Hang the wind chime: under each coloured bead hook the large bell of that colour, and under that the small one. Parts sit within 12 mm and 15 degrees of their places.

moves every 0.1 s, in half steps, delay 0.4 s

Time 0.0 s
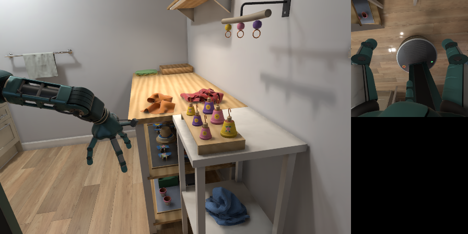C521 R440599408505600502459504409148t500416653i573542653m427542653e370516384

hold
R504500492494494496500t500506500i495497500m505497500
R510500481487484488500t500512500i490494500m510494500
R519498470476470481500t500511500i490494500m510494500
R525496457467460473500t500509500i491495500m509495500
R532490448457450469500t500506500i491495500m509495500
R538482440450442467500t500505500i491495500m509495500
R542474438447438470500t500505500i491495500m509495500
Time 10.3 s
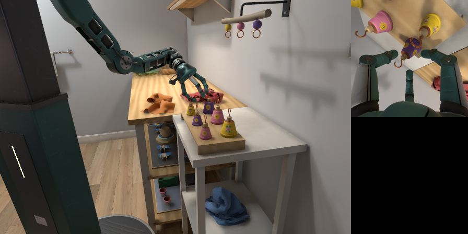C521 R525570483555582481490529595059t500462652i533519652m467519652e443525466

R502506499
Ri503502501
Rt500502501i499499501m501499501
Rt500508500i493496500m507496500
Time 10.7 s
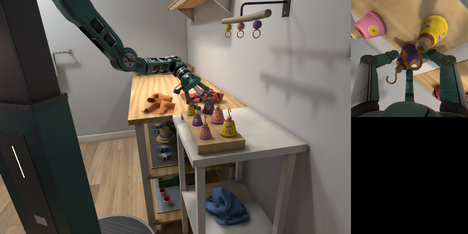C521 R529579481554582481489529595052t500465652i529517652m471517652e447523467

Rt500512500i490494500m510494500
Rt500513500i489494500m508496500
Rt500502499i499499499m504498498
Rt500505497i496498497m509495495
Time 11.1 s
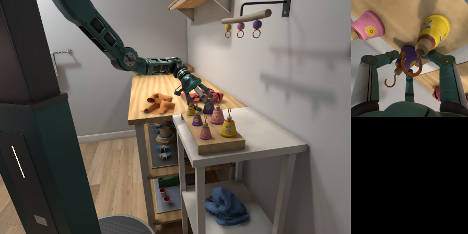C521 R529580481554582482490528595052t500465652i530517652m470517652e447523467

Rt500506496i494497496m512493494
Rt500505497i498499498m508495496
Ri497499499m508495497
Rt500506498i496498498m509495497
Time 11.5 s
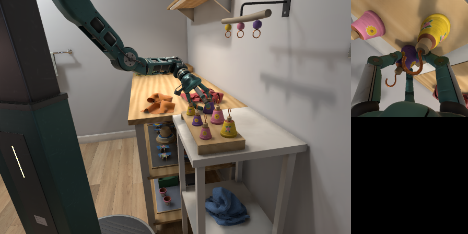C521 R529580481554582482490528595041t500471654i523513653m473516654e447523467

Ri495498498m510494497
R500498500t500507498i495498498
R500490500i497498499
R500482500
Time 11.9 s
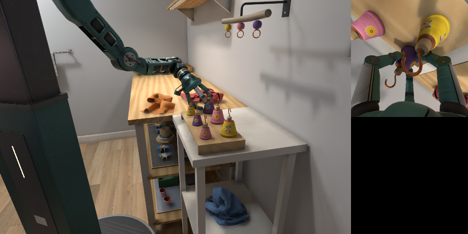C521 R529580481554582482489528595041t500470652i523513651m473515652e447523467

R500468500
R500454500
R499438498
R500426494499500498500
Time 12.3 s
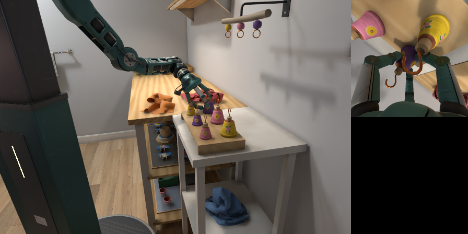C521 R529579481554582482489528595038t500470652i519511650m474515652e447523466

R511422471499500496500
R522426448497500492500
R529434432499498490500
R533440425499498490500
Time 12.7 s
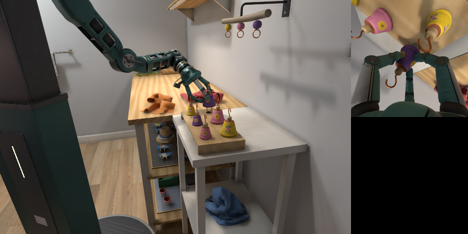C521 R529570481554582482489528595038t500470652i518510650m474515652e446524465

R534444422499500490500
R534442424498500488500
R534442424498498488500
R534442424498498488500
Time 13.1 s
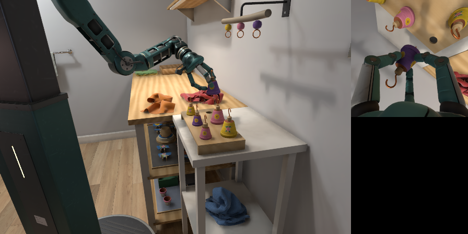C521 R533554472558579482490529595038t500470652i518510650m474515652e446526461

R533444425498498488500
R534442428499498490500
R535444439499498490500
R538446452499500490500
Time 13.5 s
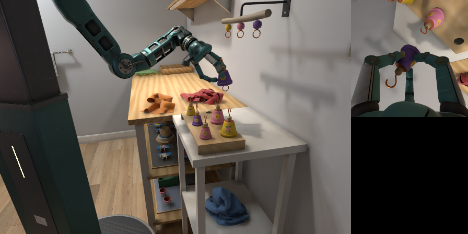C521 R541541455564575482491531595038t500470652i518510650m474515652e447528454

R536454475499500490500m509493496
R532464495499500492500m509493496
R520478503m509493496
R510488503499500496500m509493497
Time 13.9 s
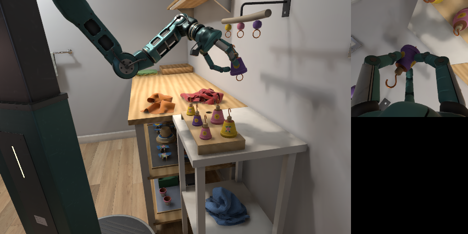C521 R548529439570569482492532594038t500470652i518510650m474515652e452526448

Rm508493497
Rm508493497
Rm509493496
Rm509493496
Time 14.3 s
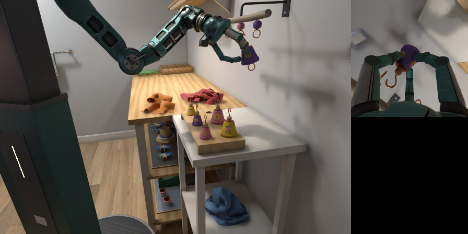C521 R555521436573566482494533594037t500470652i518510650m474515652e457523448

R503500501501500502500m509493496
R516500498501502504500m508493497
R530500496504504505500m508493497
R531500493505504507500m508493497
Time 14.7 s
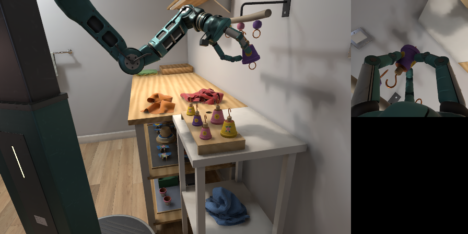C521 R556520436574565482494534594037t500470652i518510650m474515652e457523448

R524502489502502506500m509493496
R512504487500500506500m509493496
R503506486501500508500m509493496
R496508489501500515500m508493497
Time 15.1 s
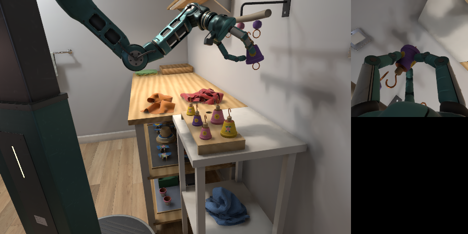C521 R560521436572567482495532595037t500470652i518510650m474515652e461520448

R493508492503500520500m508493497
R490508497502500523500m508493497
R489508500500500523500m509493496
R494504500501500515500m509493496
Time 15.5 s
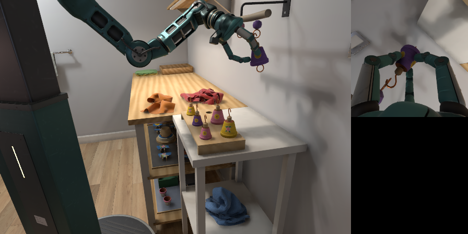C521 R562522433567572482493531595037t500470652i518510650m474515652e465517447

Rm509493496
Rm508493497
R498502501m508493497
Rt500505498m506494497
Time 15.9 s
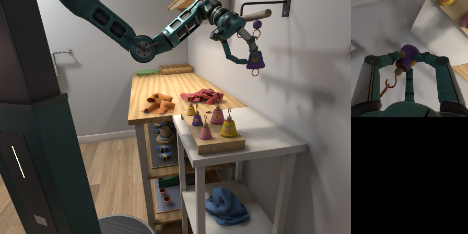C521 R560524432555582482488528595037t500470652i518510650m474515652e469513447

R500502500t500502499m502498499
Rt500499500i501500500m499500500
Rt500499500i502501500
Rt500498500m499501500
Rt500498500i503502500m498501500
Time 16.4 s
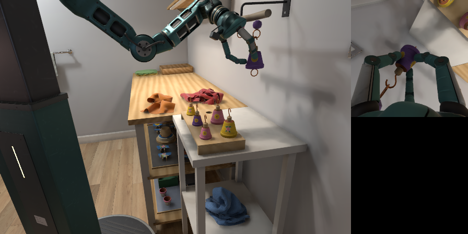C521 R560524432554582483488528595038t500470652i518510649m474515652e470513447

Rt500494500i507504501m495503500
Rt500494500i510506502m495503500
Rt500496500i510506502m497502500
Rt500499500
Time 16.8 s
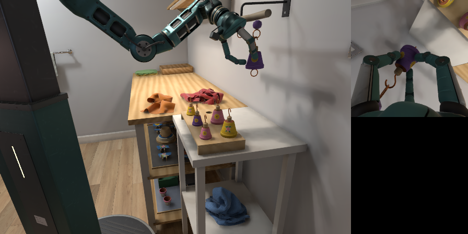C521 R560524432554582483488528595042t500468652i519511649m472516653e470513447

Ri504502501
Ri502501501
Ri502501501
hold
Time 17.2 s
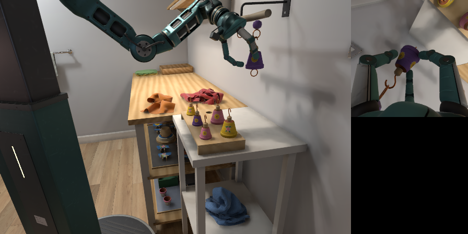C521 R560524432554582483488528595056t500462652i529517651m468519653e470513447

hold
hold
R485500505
R467500510
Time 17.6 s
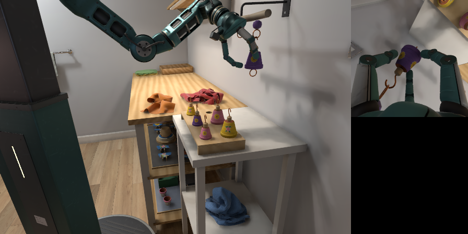C521 R560524432554582483488528595059t500462652i532519652m468519653e470513447

R454500514
R448504514
R443524508
R444550499498502501500
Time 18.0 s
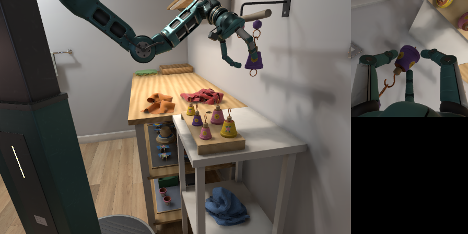C521 R558524433554582483488528595059t500462652i532519653m468519653e469513447

R452574485
R464586477
R468592471500502500500
R468594471
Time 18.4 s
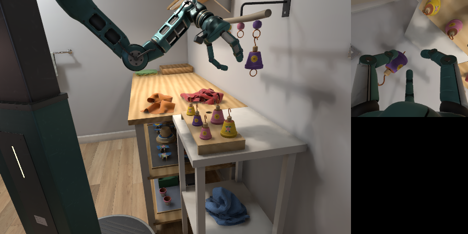C521 R546528435554582483488528595059t500462652i532519653m468519653e461520448

R469592473499502498500
R472582476
R478566480
R484548485
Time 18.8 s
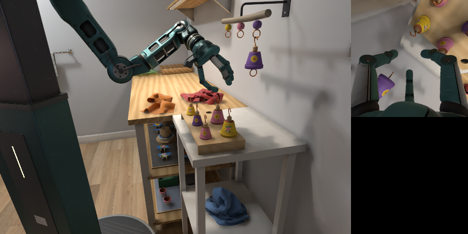C521 R538546430554582481490529595059t500462652i532519653m468519653e448529444

R490530491
R496514495
hold
hold
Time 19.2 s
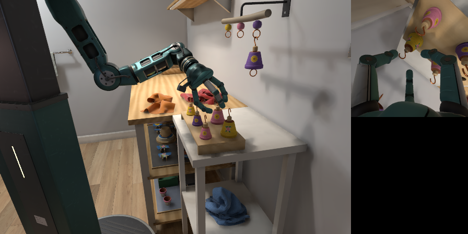C521 R533563425555582481491529595059t500462652i533519653m468519653e437535440

R498500501
hold
R502502499
R508516497
R515534495
R519546493
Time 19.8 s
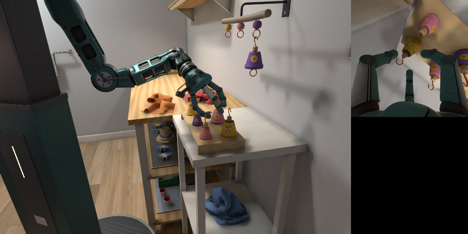C521 R531566424554582481491529595059t500462652i533519653m468519653e435535439

R521550494t500502500i498499500m502499500
R520546495i496498499m504498499
R515536495t500506499i492495498m508495498
R508520497t500501500i499499500m501499500
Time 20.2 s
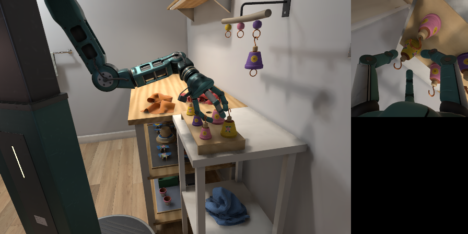C521 R534571423554582480491529595059t500462652i533519653m468519653e436535439

hold
R500500500i503502501m497502501
Rt500502500i498499500m502499500
Rt500508500i493496500m507496500
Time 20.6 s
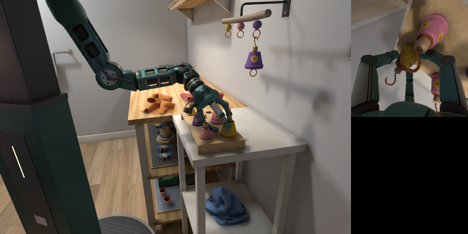C521 R537580422554582480491529595049t500466652i528516651m473516652e439534439

Rt500511500i490494500m510494500
Ri490494500m507496500
Rt500502499i499500499m503498498
Rt500505497i497498497m508495496
Rt500507497i494497496m511494495
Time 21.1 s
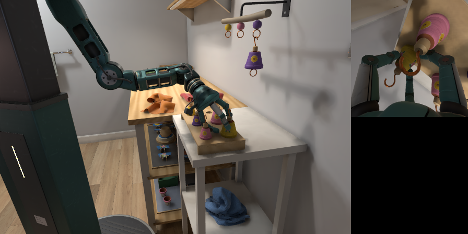C521 R538580422554582481491529595047t500468652i527516652m473516652e440534439

R500500500498500501500t500506497i495497497m509495496
Rt500507498m510494496
Ri496498498m509495496
Rt500507498
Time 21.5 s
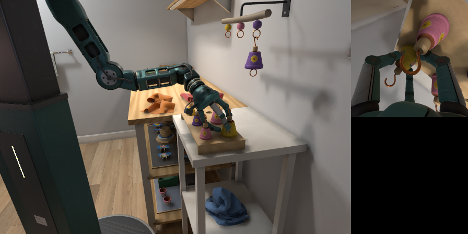C521 R538580422554582481491529595042t500469653i523513652m474515653e440534439

R500498500i498499500
R500490500
R500482500
R500468500
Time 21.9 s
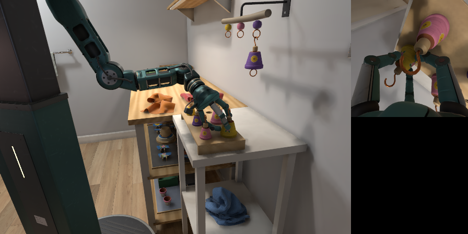C521 R538580422554582480491530595038t500469652i519511650m475515652e440534439

R500454500
R498436505
R497422514
R498424543501500496500i501500500m508494497
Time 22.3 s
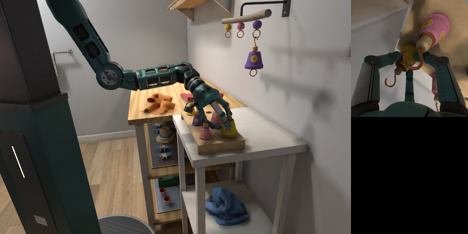C521 R538578422554582480490530595037t500469652i518510650m475515652e440534439

R501434570500500494500m508494497
R504444588499498492500m508494497
R506450594499498492500i500499500m508494497
R504454594499498492500i498499499m507494497
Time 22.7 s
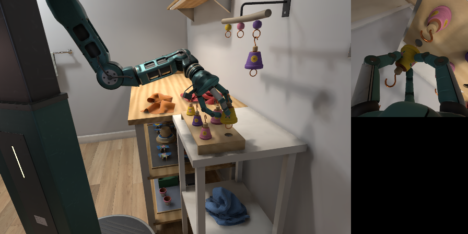C521 R537565423554582480491530595037t500469652i518510650m475515652e440533439

R504452594499498492500m507494497
R506452594499498492500m507494497
R506454594501498491500m508494497
R504454594501498491500i500500501m508493497
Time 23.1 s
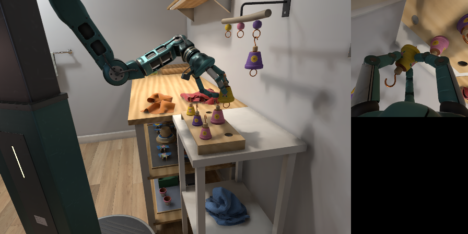C521 R538552441559578480492530595038t500469652i519511650m475515652e443531447

R504452594499498492500m507493497
R506452594499500492500m507493497
R507454591499500492500i500500499m507493497
R511452583501498491500m507493497
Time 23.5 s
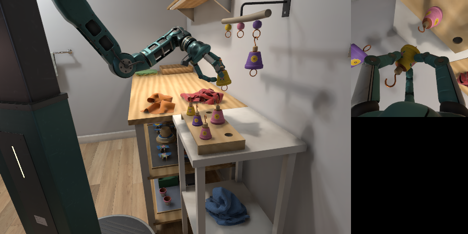C521 R539542461564574481492531595037t500469652i518510649m475515652e447527457

R516452569501496491500m507493497
R524456543499498492500m507493497
R528462520500498494500m507493497
R524474506501498496500m507493497
